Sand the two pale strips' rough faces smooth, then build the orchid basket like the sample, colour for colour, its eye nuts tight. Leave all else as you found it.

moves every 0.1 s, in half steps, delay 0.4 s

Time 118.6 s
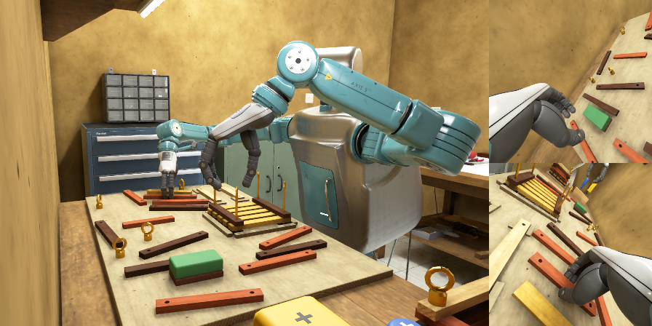C511 R441578533501600500504500400019t515531624i521564625m504565625e476539615 L496536404500600500599500513036t515479624i521428625m504428625e585519403

R502446498502498500500
R512416490500490500500
R527400481500484500500e488454479
R548398468500482500500e489450475
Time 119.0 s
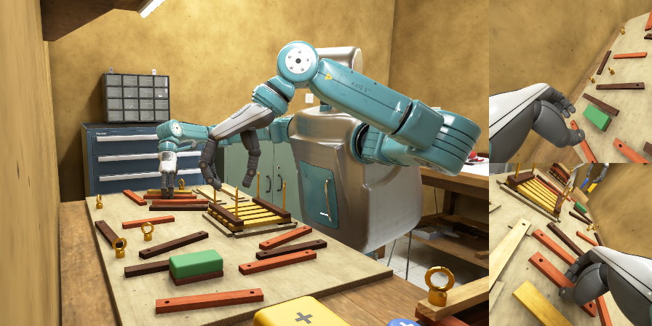C511 R441578533501600500504500400017t515531624i521564625m504564625e476539615 L496536404500600500599500513036t515479624i521428625m504428625e585519403

R570408454500480500500
R587424441500480500500
R596444435500480500500
R603462433500480500500
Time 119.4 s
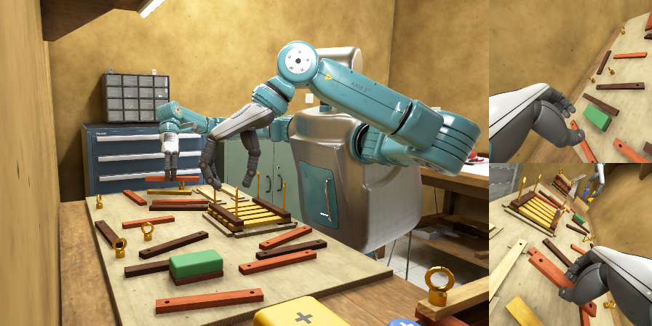C511 R445560530500600500512500401017t515531624i521564625m504564625e474533613 L496536404500600500599500513036t515479624i521428625m504428625e585519403

R608474430500480500500e494478445
R608482428498480498500e495478439
R608490430498480498500
R596500435500482500500
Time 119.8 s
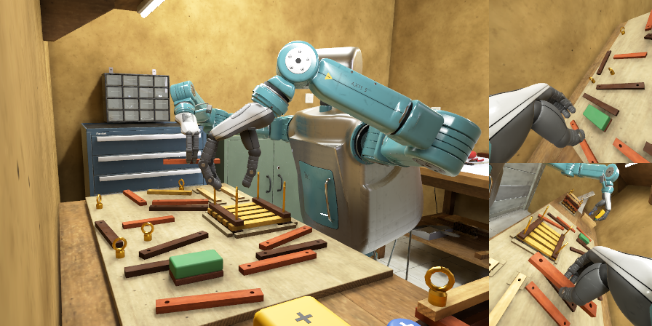C511 R464545518500600501527501404017t515531624i521564625m504564625e472525604 L496536404500600500599500513036t515479624i521428625m504428625e585519403

R581508446500484500500
R553520465498490500500
R524530483498494498500
R507522495
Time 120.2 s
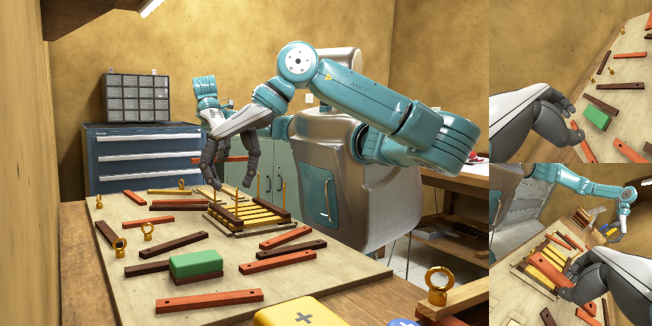C511 R487542503500600500540500409017t515531624i521564625m504564625e471521591 L496537403500600500599500513036t515479624i521428625m504428625e585519403

hold
hold
Rt500513496
hold
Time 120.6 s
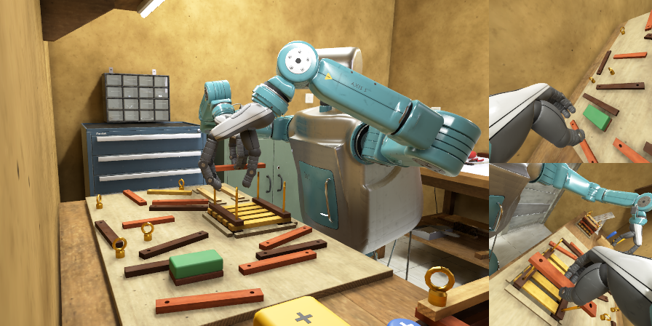C511 R496547496500600500547500412017t515531624i521564625m504564625e471522582 L496536404500600500599500513036t515479624i521428625m504428625e585519403

R498504502
R498508502500498500500
R498510500
R500508500500498500500
R500510500
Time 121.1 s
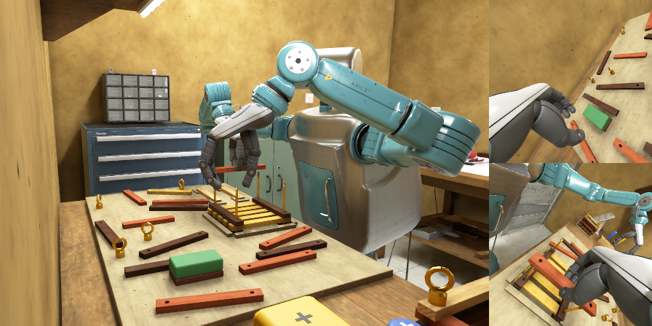C511 R496547496501600500547500412017t514532624i521564625m504564625e471523583 L496536404500600500599500513036t515479624i521428625m504428625e585519403

R500512500
hold
hold
R500500500
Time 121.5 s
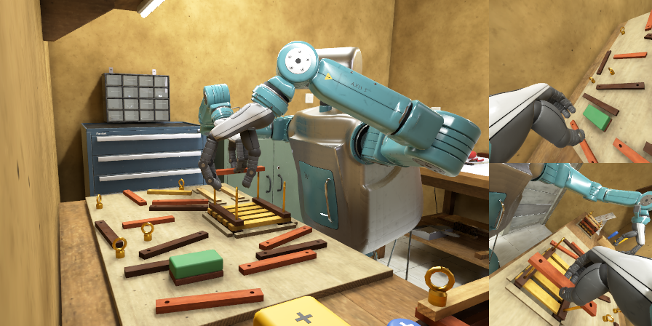C511 R496549496501600500548500412017t514532624i521563625m504564625e471524583 L496536403500600500599500513036t515479624i521428625m504428625e585519403

hold
R500498500
R500488500
R500478500
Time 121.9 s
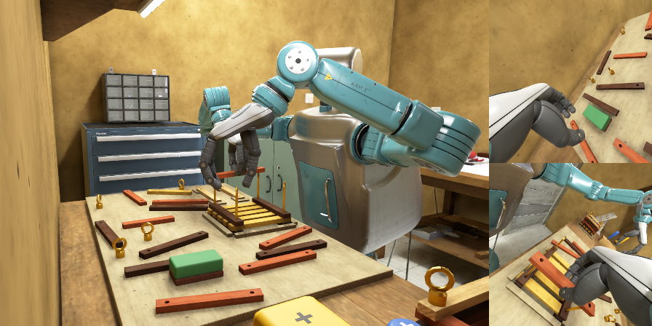C511 R496550496501600500548500412017t514532624i521564625m504564625e471525583 L496536404500600500599500513036t515479624i521428625m504428625e585519403

R500484500
hold
hold
R502502500500502500500
R502506500498504500500
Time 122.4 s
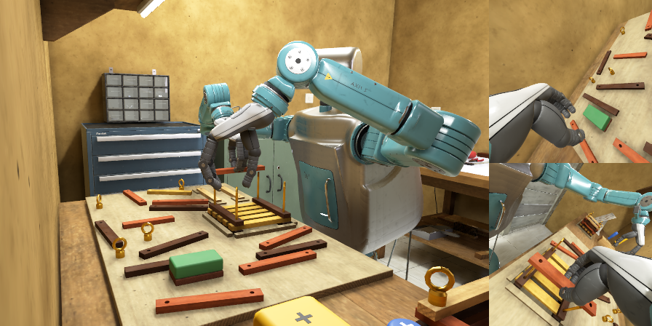C511 R496547496500600500548500412017t514532624i521564625m504564625e471524582 L496536404500600500599500513036t515479624i521428625m504428625e585519403

R500508500e500498510
R500508500
R502508500
R500512500
hold
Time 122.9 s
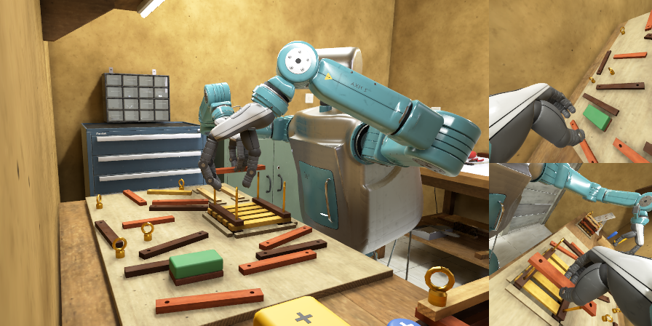C511 R496548496501600500547499412017t514532624i521564625m504564625e471523583 L496536403500600500599500513036t515479624i521428625m504428625e585519403

hold
hold
R500506500
R500512500500502502500
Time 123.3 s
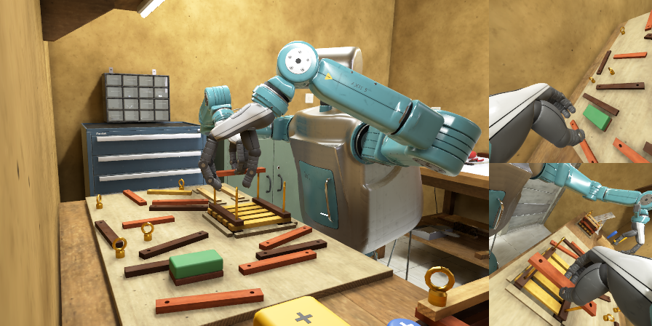C511 R496550496501600499546499411017t514532624i521564625m504564625e471524584 L496536404500600500599500513036t515479624i521428625m504428625e585519403

R500516500
R500514500500500500500
R500508500
hold
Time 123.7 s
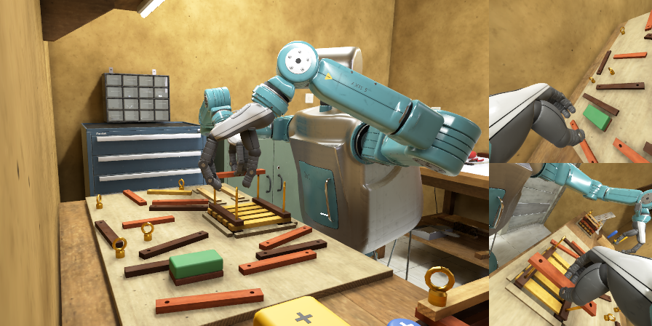C511 R496551496501600499546499411017t514532624i521564625m504564625e471524584 L496536404500600500599500513036t515479624i521428625m504428625e585519403

hold
R500522500
R500546500
R500560500m501494497
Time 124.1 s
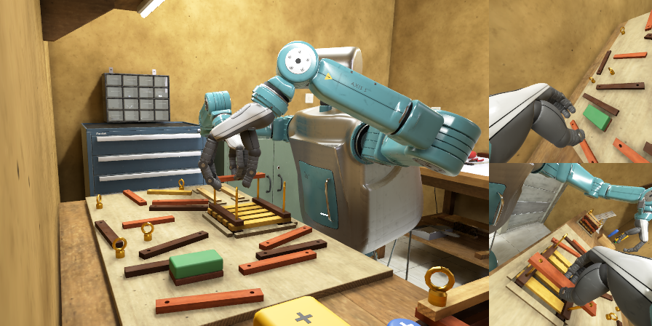C511 R496553496500600499546499411017t514532624i521564625m504564625e471526584 L496536404500600500599500513036t515479624i521428625m504428625e585519403

R500558500
R500550500
R500536500t500510497i500494498m500496498
R500522500t500503499i500498499m500499499
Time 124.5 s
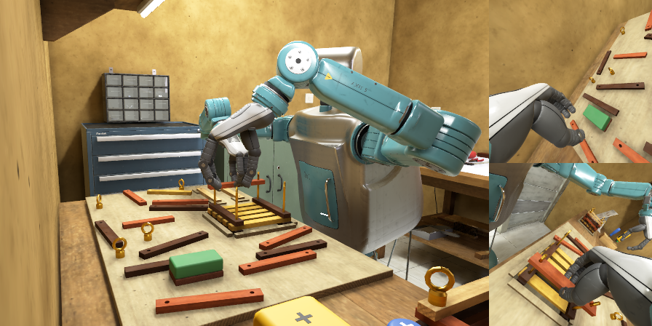C511 R496560496500600499546499411017t514532624i521564625m504564625e471528585 L496536404500600500599500513036t515479624i521428625m504428625e585519403

Rt500499500i500501500m500501500
R500502500t500499500i500502500m500501500
Rt500499500i500502500m500502500
Rt500498500i500502500m500503500
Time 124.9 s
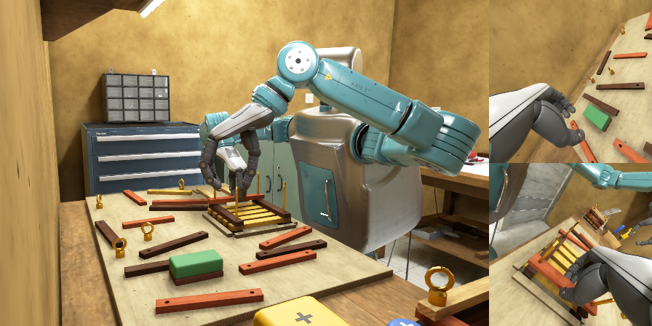C511 R496569496500600499546499411018t514531624i521563625m504564625e471535586 L496536404500600500599500513036t515479624i521428625m504428625e585519403

Rt500494500i500504500m500505500
Rt501495500m500503500
hold
R500492500t501497500i500503500m500502500
R500468500
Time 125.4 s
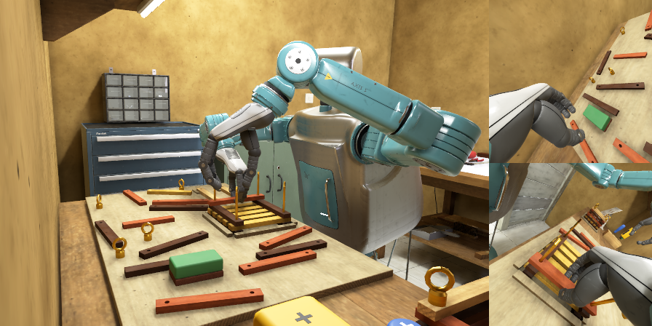C511 R496570496500600499546499411022t514529624i521566625m504567625e471535586 L496536404500600500599500513036t515479624i521428625m504428625e585519403

R489446506500504500500e497464503
R458438522500512500500
R426444537500518500500
R401464548500520498500
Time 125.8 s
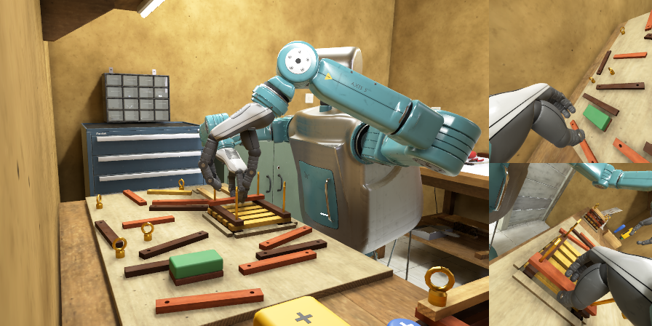C511 R496569496500600499546499411031t515524624i521570625m504570625e471535586 L496536404500600500599500513036t515479624i521428625m504428625e585519403

R390486554502522500500
R385504557502522500500
R388518555502522500500e506506546
R399540549500520500500
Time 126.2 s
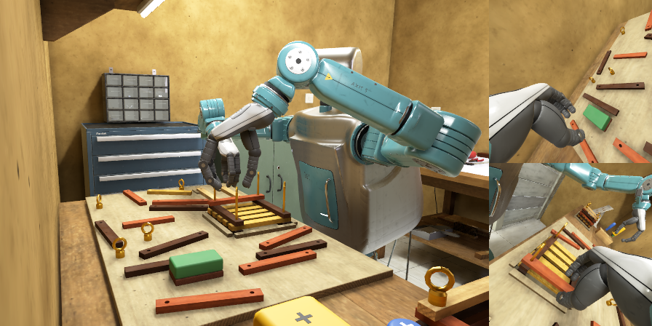C511 R488557500500600499539499408034t515522624i521572625m504572625e471528591 L496536403500600500599500513036t515479624i521428625m504428625e585519403

R420552540500518502500
R452558524502514502500
R477550511502510500500
R493528503500506500500
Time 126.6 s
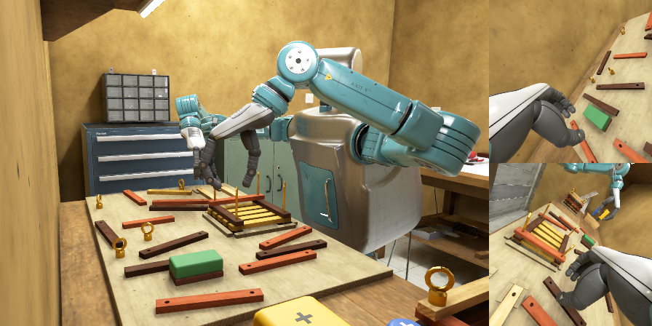C511 R464557512501600500524500403034t515522624i521572625m504572625e472529601 L496536404500600500599500513036t515479624i521428625m504428625e585519403

hold
R500500500
R500500500
R500506500
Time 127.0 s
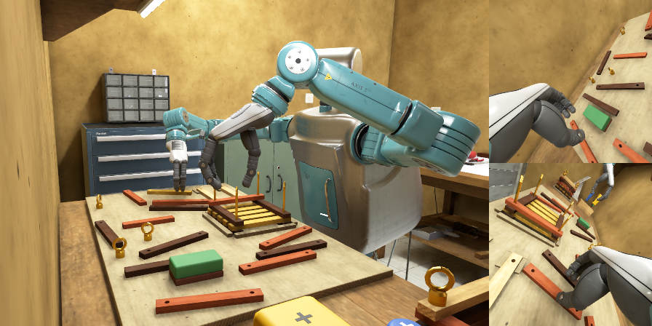C511 R453568518501600500514500401034t515522624i521572625m504572625e473534606 L496536404500600500599500513036t515479624i521428625m504428625e585519403

R500520500
R500534500
R500540500
R502534500502500500500t500504500i500497500m500497500
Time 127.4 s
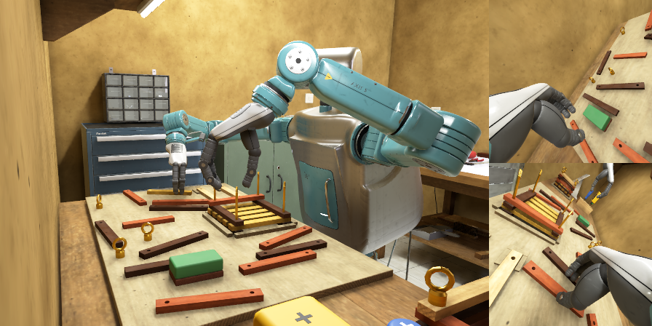C511 R452570518500600500512500401034t515522624i521572625m504572625e473535606 L496536404500600500599500513036t515479624i521428625m504428625e585519403

R502520498t500510500i500492500m500491500
R500508498t500512500i500489500m500489500
R500504500t500505500i500494500m500496500
Rt500504499i500499500
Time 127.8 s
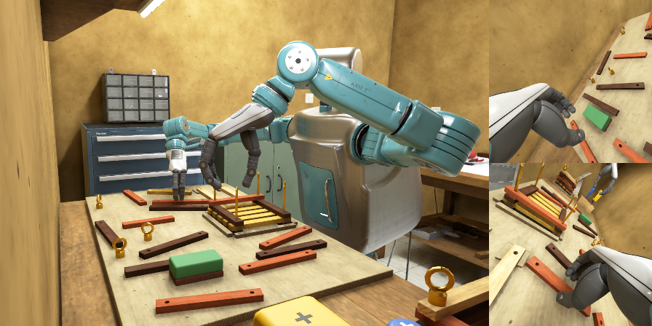C511 R452576518500600500512500401034t515522624i521572625m504572625e473538607 L496536404500600500599500513036t515479624i521428625m504428625e585519403

Rt501509497i500497499m500499499
Rt501513495i500493497m500497498
R500502500t501512496m500496498
Rt501513496i500491497m500494498
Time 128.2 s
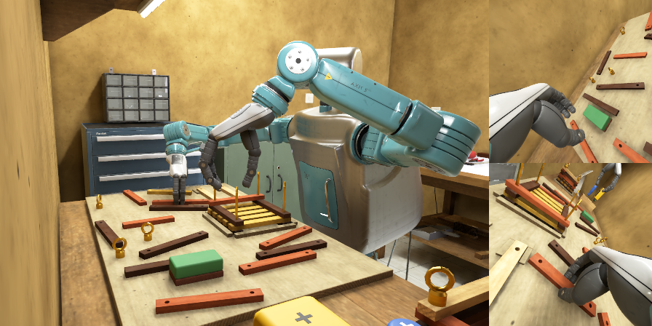C511 R452578518500600500512500401019t515530625i521564626m504564625e473539606 L496536404500600500599500513036t515479624i521428625m504428625e585519403

R500494500
R500470500e498480500
R503442497500496502500e495468493
R513416487500492502500e493458484
